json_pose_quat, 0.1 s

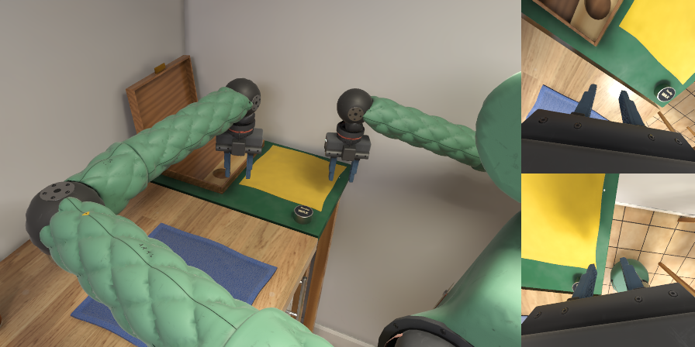R 650 -406 999, -1 0 -100, -67 -74 0, 43. L 784 -157 1033, -1 1 -100, -67 -75 0, 41. Base. Camera 15 464 1719, 61 -55 -57, -64 -77 6
{"right": {"position": [0.650, -0.406, 0.999], "rotation": [0.001, -0.933, 0.359, 0.003], "gripper": 0.043}, "left": {"position": [0.784, -0.157, 1.033], "rotation": [0.002, -0.934, 0.357, 0.004], "gripper": 0.041}, "base": [0.000, 0.000, 0.000]}

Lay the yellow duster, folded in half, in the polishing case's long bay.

{"right": {"position": [0.704, -0.426, 0.998], "rotation": [0.002, -0.915, 0.403, 0.004], "gripper": 0.039}, "left": {"position": [0.783, -0.200, 1.023], "rotation": [0.000, -0.916, 0.401, 0.002], "gripper": 0.038}}
